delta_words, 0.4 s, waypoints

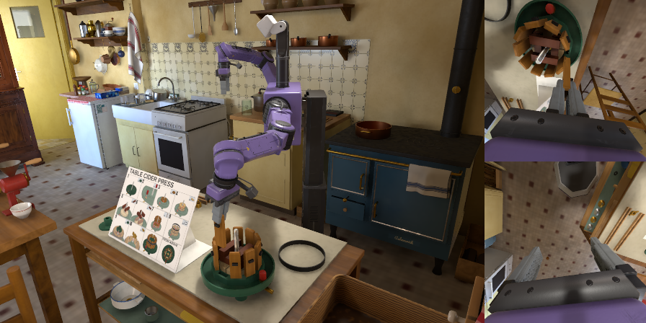R -105 307 1944, 0 100 0, -14 0 -99, 94. L -88 514 908, -19 97 17, -63 1 -77, 11. Base. Camera 794, -1 35 94, 100 4 0

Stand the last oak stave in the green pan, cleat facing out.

R away 1 L right 1 down 91 tipaway 0 close 11 B500500500
